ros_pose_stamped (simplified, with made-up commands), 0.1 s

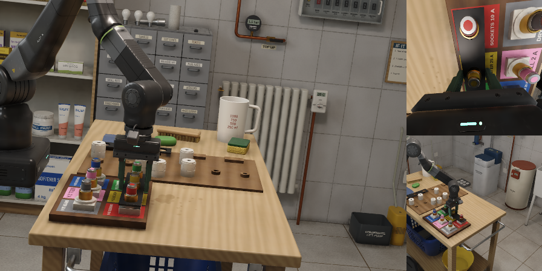R 456 -361 904, 0 0 -100, -100 2 0, 51. Base. Camera 502 -1957 1447, 7 97 -24, 99 -4 10
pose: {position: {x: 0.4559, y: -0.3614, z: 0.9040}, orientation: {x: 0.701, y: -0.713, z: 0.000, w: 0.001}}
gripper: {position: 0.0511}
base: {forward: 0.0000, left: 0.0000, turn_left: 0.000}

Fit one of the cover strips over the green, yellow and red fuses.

pose: {position: {x: 0.4555, y: -0.3613, z: 0.9022}, orientation: {x: 0.701, y: -0.713, z: 0.000, w: 0.001}}
gripper: {position: 0.0641}
